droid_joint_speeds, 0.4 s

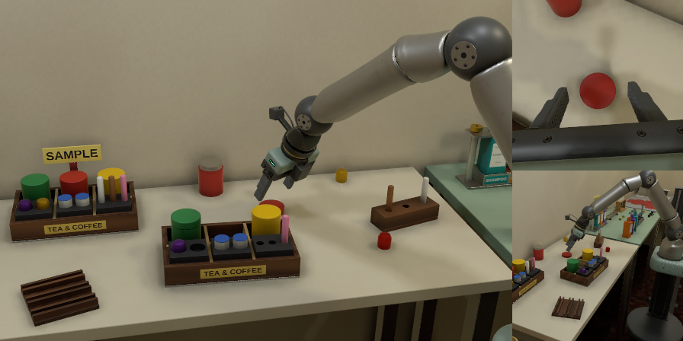R joints 57 33 2 96 -7 24 11, 392 -542 879, 23 -41 -89, -88 -48 0, 75. Torso joints 421. Camera 745 754 1573, -21 -87 -44, -97 23 2

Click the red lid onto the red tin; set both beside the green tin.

[-0.04, 0.15, -0.05, 0.07, -0.01, -0.24, 0.03, 0.32, 0.000]
